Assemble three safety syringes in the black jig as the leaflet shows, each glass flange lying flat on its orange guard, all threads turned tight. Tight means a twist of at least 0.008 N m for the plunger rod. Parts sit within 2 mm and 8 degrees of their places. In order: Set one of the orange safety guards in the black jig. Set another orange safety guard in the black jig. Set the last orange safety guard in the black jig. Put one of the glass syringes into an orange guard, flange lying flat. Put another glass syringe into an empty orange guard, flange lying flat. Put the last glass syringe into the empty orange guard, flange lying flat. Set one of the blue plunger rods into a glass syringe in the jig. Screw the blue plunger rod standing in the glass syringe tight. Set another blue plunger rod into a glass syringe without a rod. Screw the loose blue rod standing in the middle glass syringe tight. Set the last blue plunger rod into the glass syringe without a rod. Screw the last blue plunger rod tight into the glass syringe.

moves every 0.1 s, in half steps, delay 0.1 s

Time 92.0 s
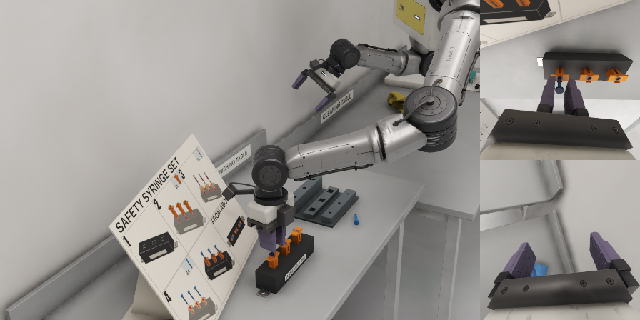C526 R542675718433574493436448557094e645659754 L505687531500600500560500580019e584621534

L501500501500398500500
L500500500500398500500
L499500499500400500500
L500500500500410500500
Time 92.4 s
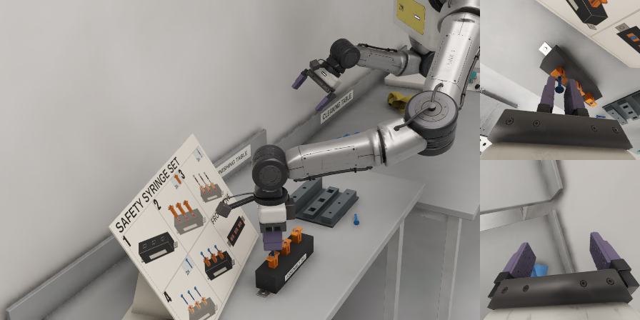C526 R542675718433574493436448557094e645659754 L505687531500600500488500599019e585624536

L500500500500426500491
L499500501500456500500
L499500501499482501500
hold
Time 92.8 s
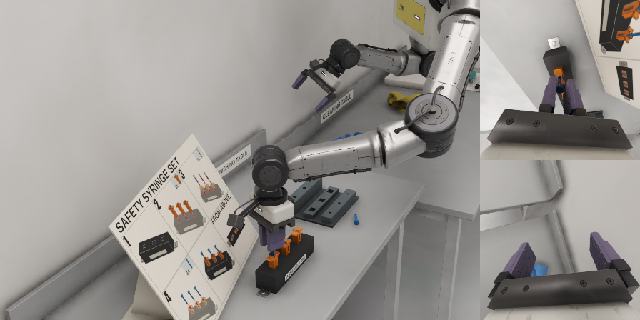C526 R542675718433574493436448557094e645659754 L505687531500600500446500584014e585625537

L501500499500498500500
hold
L500500500500500500496
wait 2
L500500500500532500500
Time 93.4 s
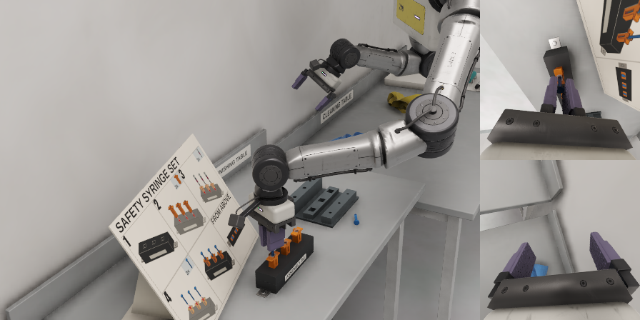C526 R542675718433574493436448557094e645659754 L505687531500600500444500583013e585626537

L500500500500566500500
L500500500500588500500
L500500500500598500500
L500502500500600500500e497494497
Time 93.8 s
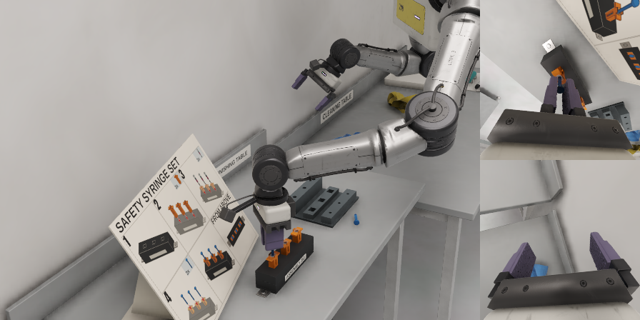C526 R542675718433574493436448557094e645659754 L505687531500600500483500599013e585624536

L500502500500600500500
L500500500500602500500
L500500500500602500500
L500502500500602500500
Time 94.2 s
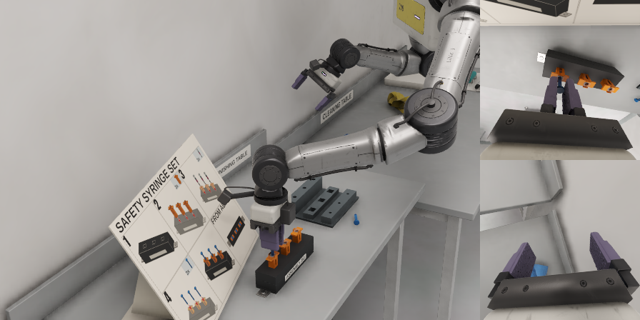C526 R542675718433574493436448557094e645659754 L505687531500600500555500583013e584622535

L500502500500602500500
L500502500500602500500
L500500500500602500500
L500500500500602500500
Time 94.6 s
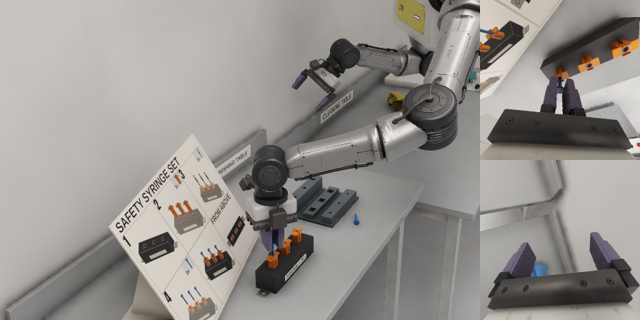C526 R542675718433574493436448557094e646659754 L505687531500600500598500522013e584619533

L500500500500602500500
L500500500500602500500
L500500500500602500500
L500500500500602500500
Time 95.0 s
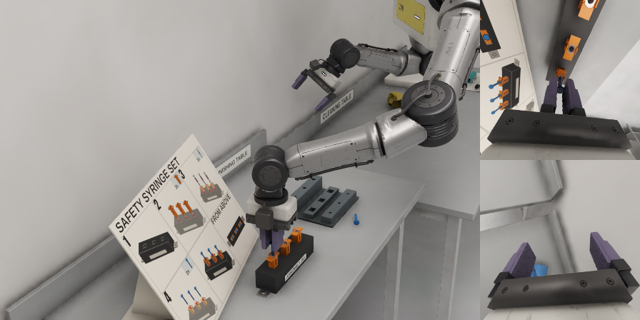C526 R542675718433574493436448557094e646659754 L505687531500600500586500449013e583617532

L500500500500600500500
L500500500500590500500
L500500500500574500510
L500500500500544500506
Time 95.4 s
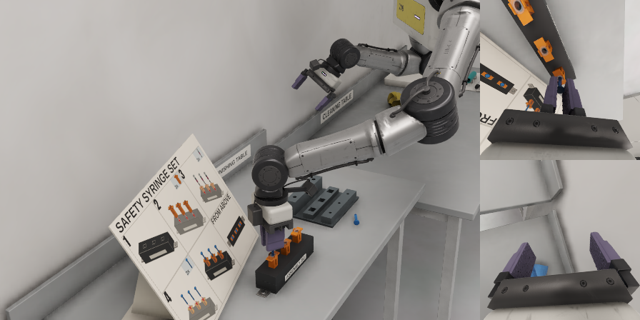C526 R542675718433574493436448557094e646659754 L505687531500600500530500405013e583615532

L500500500500518500500
hold
hold
L500500500500500500500
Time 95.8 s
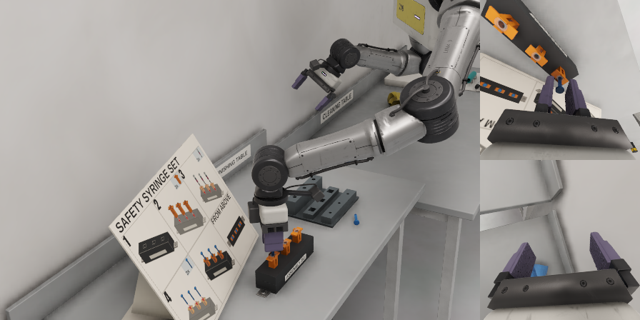C526 R542675718433574493436448557094e646659754 L505687531500600500510500400022e583615532

hold
hold
hold
L499502501500468500500e501510504
L499502501500434500500
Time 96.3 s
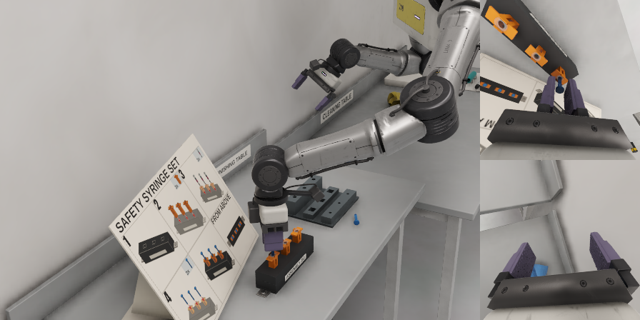C526 R542675718433574493436448557094e646659754 L505687531500600500512500401019e582615532

L500500500500412500500
L500498497500402500500
L501500499500400500500
L501500501500398500500
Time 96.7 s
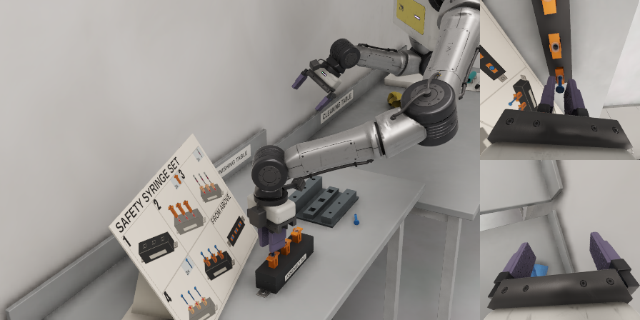C526 R542675718433574493436448557094e645659754 L505687531500600500571500430019e583617532

L499500501500398500500
L499500501500396500500
L500500500500398500500
L500500500500398500500
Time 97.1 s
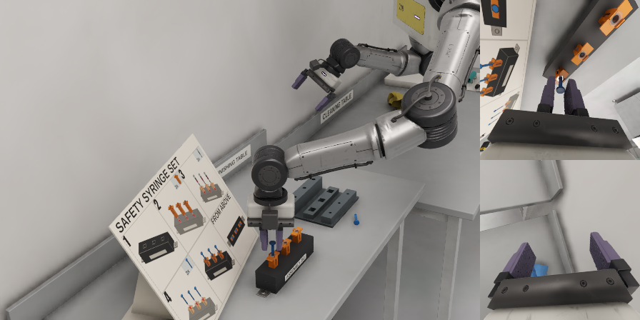C526 R542675718433574493436448557094e645659754 L505687531500600500600500499019e583618533

L500500500500396500500
L500500500500396500500e504516507
L500500500500398500500
L500502500500398500500
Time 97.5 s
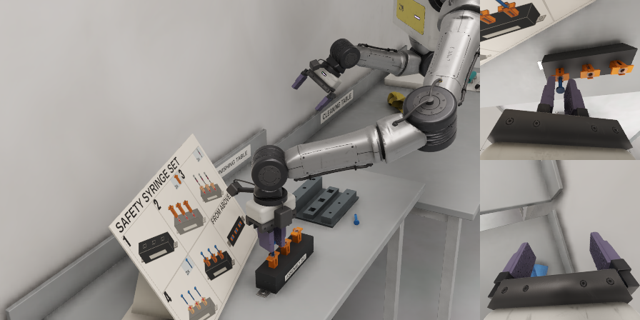C526 R542675718433574493436448557094e645659754 L505687531500600500573500569019e584621534

L500500500500396500500
L500500500500398500500
L500500500500398500500
L500500500500400500500
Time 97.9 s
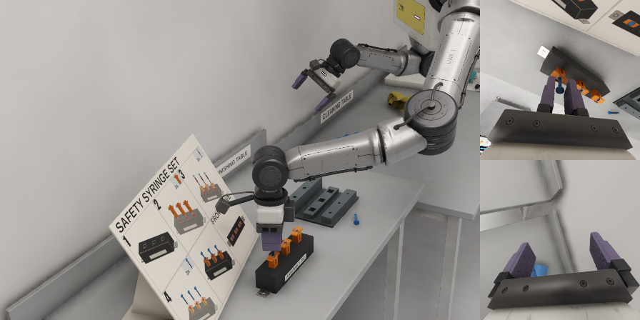C526 R542675718433574493436448557094e645659754 L505688531500600500505500600019e584623535

L500500500500410500500
L500500500499426499491
L500500500499454499500
L500500500500480500500
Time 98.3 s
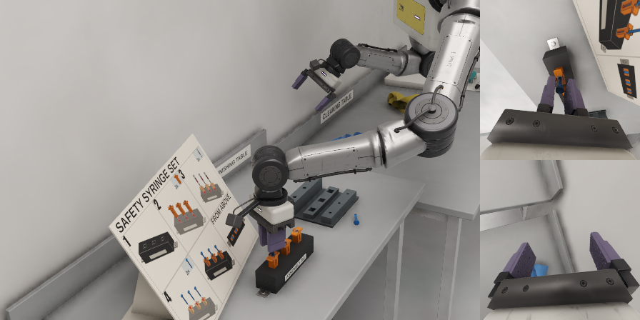C526 R542675718433574493436448557094e645659754 L505687531501600500447500585019e585625537

hold
L500500500
hold
hold
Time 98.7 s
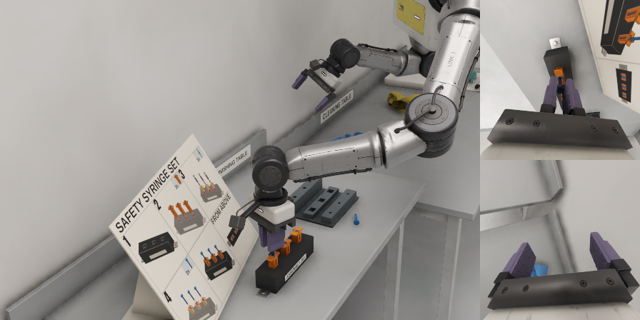C526 R542675718433574493436448557094e645659754 L505688531500600500443500582014e585625537

L500500500500500500496
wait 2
L500500500500532500500e501502501
L500500500500566500500
L500500500500588500500
L500500500500598500500
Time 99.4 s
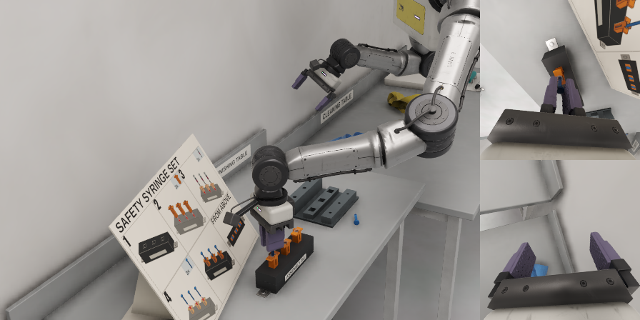C526 R542675718433574493436448557094e645659754 L505688531500600500464500593013e585625537

L500500500500602500500
L500500500500602500500
L500500500501602501500
L500500500500602500500
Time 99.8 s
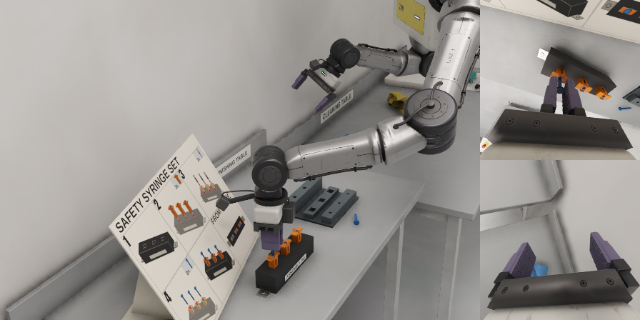C526 R542675718433574493436448557094e645659754 L505688531500600500537500593013e584622535

L500500500500602500500
L500500500500602500500
L500500500500602500500
L500500500500602500500
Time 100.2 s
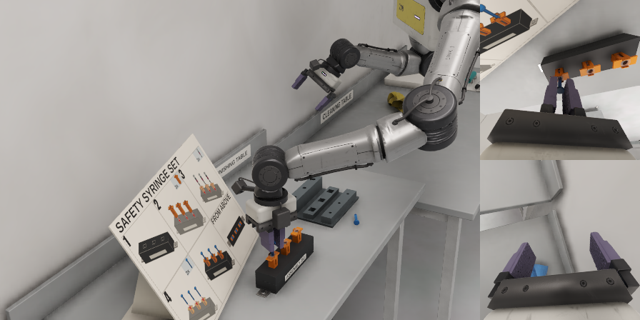C526 R542675718433574493436448557094e645659754 L505688531500600500591500541013e584620534

L500500500500604500500
L500500500500604500500
L500500500500602500500
L500500500500602500500e497498500
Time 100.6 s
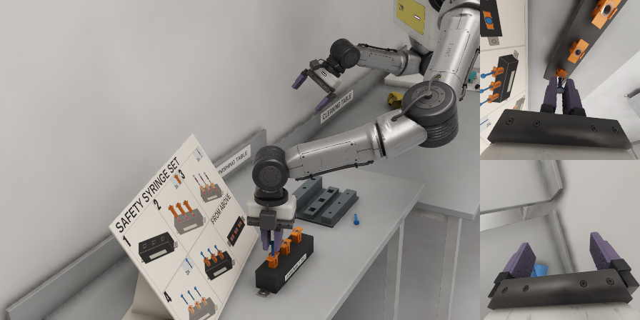C526 R542675718433574493436448557094e645659754 L505688531500600500594500466013e583617532

L499500501500602500500
L499500501500600500500
L500500500500590500500
L500500500500576500500
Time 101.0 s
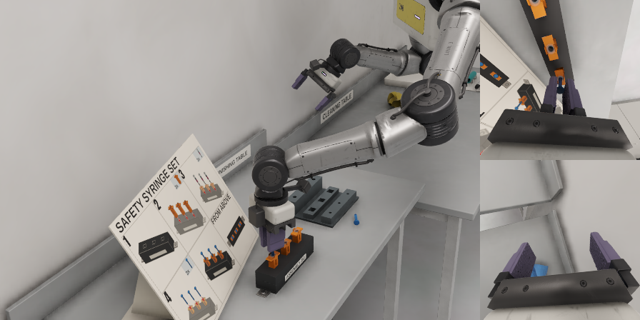C526 R542675718433574493436448557094e646659754 L505688531500600500545500411014e583616532

L500500500500546500500
hold
L500500500500488500500
L500500500500470500510
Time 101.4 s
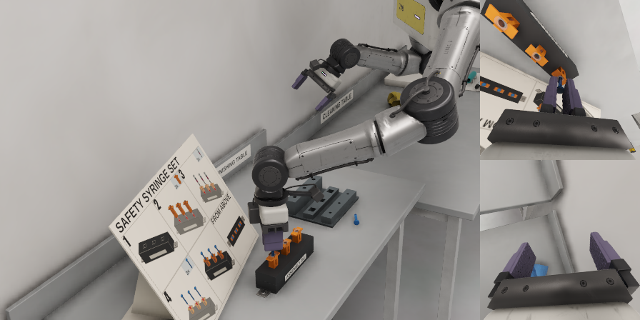C526 R542675718433574493436448557094e646659754 L505688531500600500511500401013e583615532

L500500500500476500508
L500500500500490500500
hold
hold
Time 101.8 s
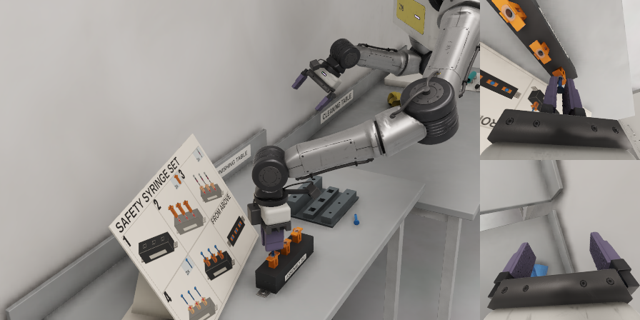C526 R542675718433574493436448557094e646659754 L505688531500600500525500403015e583616532

hold
hold
hold
L507478507500498497509
L521460522502494496500
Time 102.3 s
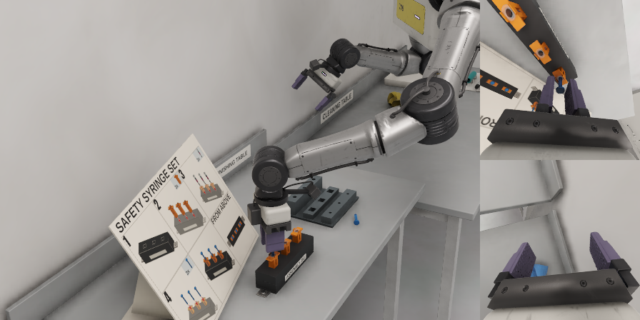C526 R542675718433574493436448557094e646659754 L505687531500600500526500403021e583616532

L550470549506478486500
L582494577512460472500
L594514592519448465500
L596524597523444464500
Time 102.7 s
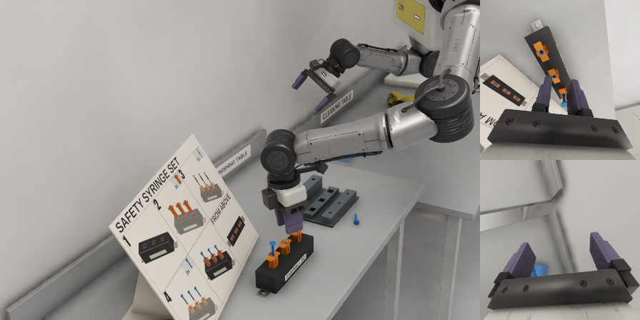C526 R542675718433574493436448557094e646659754 L518683543513599507545501411030e588613528

L594528595526442464500
L596530597529442467500
L591530598535442472500
L590530599537440475500
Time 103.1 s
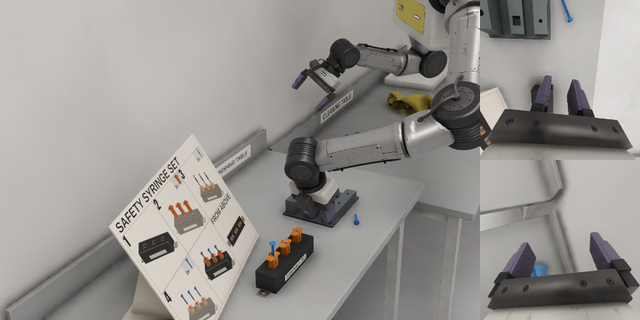C526 R542675718433574493436448557094e646659754 L538688564528589535578500438030e597617527

L584532594539442480500
L577534586538446485500
L561534569533454488500
L541532549524466493500
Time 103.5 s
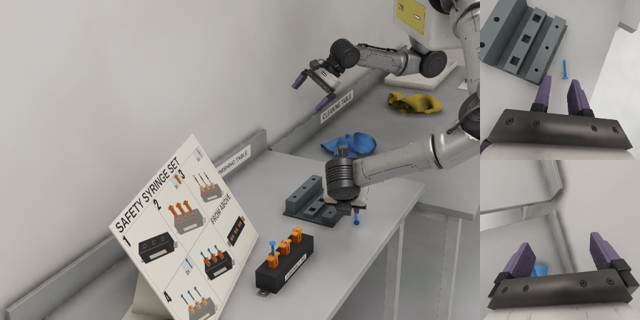C526 R542675718434574493436448557094e646659754 L556695583518572567597500474030e611620525

L521524527516478499500
L508516511508488500500
L503508503
hold
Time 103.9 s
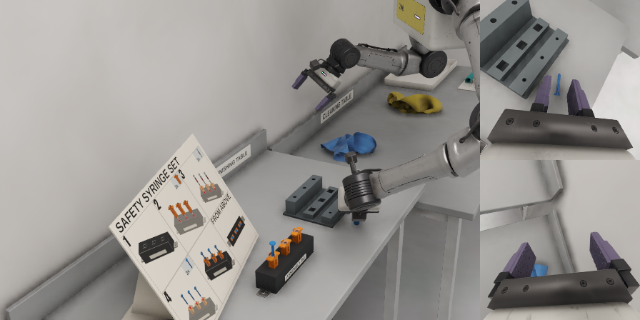C526 R542675718433574493436448557094e646659754 L560700588509564576599500488030e617623526

L500502500
hold
hold
hold
L500512500500500500494
